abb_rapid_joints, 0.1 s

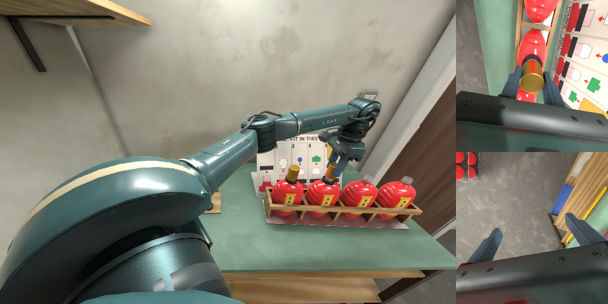R joints -22 125 34 115 -58 83 -140, 377 -299 343, 0 0 -100, 0 100 0, 110. L joints 90 22 -78 48 -98 99 166, 621 213 249, 0 0 -100, 64 77 0, 35. Torso joints 438. Base. Head 56 32. Camera 79 74 587, 47 70 -54, 83 -56 0
T_ROB_R: MoveAbsJ [-22.4,124.9,33.8,114.9,-58.1,82.7,-140.1], vmax, fine, tool0;
T_ROB_R: g_MoveTo 110.0;
T_ROB_L: MoveAbsJ [89.5,21.6,-77.6,48.2,-98.5,98.8,165.8], vmax, fine, tool0;
T_ROB_L: g_MoveTo 34.9;
Set_torso [437.8];
Set_base [0.0,0.0,0.0];
Set_head [56.0,32.4];

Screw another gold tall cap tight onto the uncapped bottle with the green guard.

T_ROB_L: MoveAbsJ [89.0,21.7,-77.7,48.4,-98.6,98.3,165.9], vmax, fine, tool0;
T_ROB_L: g_MoveTo 30.4;
